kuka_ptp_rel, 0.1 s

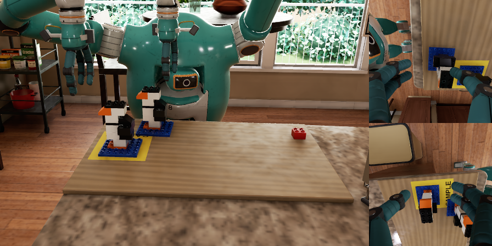R joints 116 79 -63 103 111 -107 -118, 461 -252 176, 1 0 -100, -99 11 -1, 70, tips 0 -44 145, 12 43 145, -12 43 145. L joints 154 43 -91 108 -48 79 83, 328 -34 172, 0 1 -100, 99 -12 0, 65, tips 0 42 143, 12 -40 144, -12 -40 144. Torso joints 419. Base. Camera 1361 -25 438, -93 3 -38, 3 100 1

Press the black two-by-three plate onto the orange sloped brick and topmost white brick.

R: PTP_REL {A1 0.16, A2 -0.01, A3 0.05, A4 -0.13, A5 0.02, A6 -0.13, A7 -0.05}
L: PTP_REL {A1 -0.99, A2 2.72, A3 2.29, A4 3.69, A5 -0.41, A6 0.79, A7 2.06}
L: GRIP(69.1)
L: SET_thumb({thumb_x 0.0, thumb_y 1.2, thumb_z 1.3})
